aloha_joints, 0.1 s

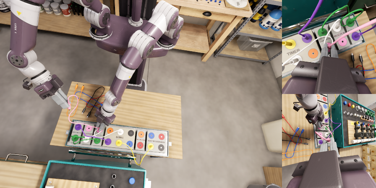R joints 25 26 10 103 -119 -47 4, 516 -247 277, 44 51 -74, 83 9 55, 11. L joints -32 46 46 52 -18 0 18, 562 -127 69, 50 -31 -81, -53 -85 0, 11. Torso joints 814. Base. Camera 706 28 873, -42 6 -90, -8 99 11
[-0.562, 0.807, 0.798, 0.899, -0.320, 0.009, 0.320, 0.12, 0.444, 0.460, 0.178, 1.791, -2.071, -0.825, 0.072, 0.12, 0.814, 0.000, 0.000, 0.000]

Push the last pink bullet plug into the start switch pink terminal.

[-0.562, 0.824, 0.787, 0.896, -0.319, 0.009, 0.320, 0.00, 0.444, 0.463, 0.177, 1.788, -2.073, -0.826, 0.075, 0.00, 0.814, 0.000, 0.000, 0.000]
